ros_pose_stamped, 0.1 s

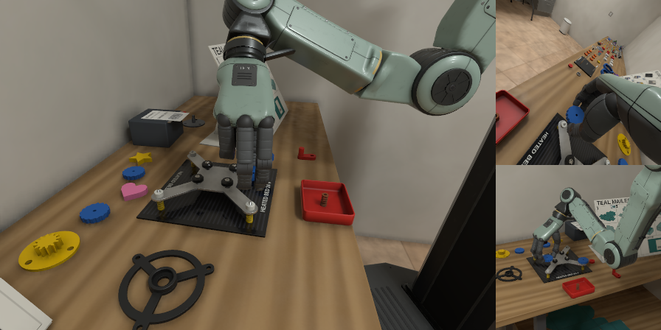R 538 23 112, 1 1 -100, 20 98 1, 39, tips 20 26 148, 30 84 149, 8 84 150, -14 52 68. Camera 611 375 317, -16 -86 -48, -99 17 2
pose: {position: {x: 0.5383, y: 0.0227, z: 0.1121}, orientation: {x: 0.100, y: 0.995, z: 0.004, w: 0.003}}
gripper: {position: 0.0388}
thumb: {thumb_x: 0.0197, thumb_y: 0.0261, thumb_z: 0.1482}
index: {index_x: 0.0305, index_y: 0.0840, index_z: 0.1495}
middle: {middle_x: 0.0079, middle_y: 0.0839, middle_z: 0.1497}
ring: {ring_x: -0.0135, ring_y: 0.0518, ring_z: 0.0676}

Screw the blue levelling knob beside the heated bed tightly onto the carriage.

pose: {position: {x: 0.5381, y: 0.0185, z: 0.1127}, orientation: {x: 0.087, y: 0.996, z: 0.002, w: 0.000}}
gripper: {position: 0.0243}
thumb: {thumb_x: 0.0213, thumb_y: 0.0446, thumb_z: 0.1445}
index: {index_x: 0.0296, index_y: 0.0760, index_z: 0.1478}
middle: {middle_x: 0.0074, middle_y: 0.0748, middle_z: 0.1468}
ring: {ring_x: -0.0135, ring_y: 0.0519, ring_z: 0.0677}
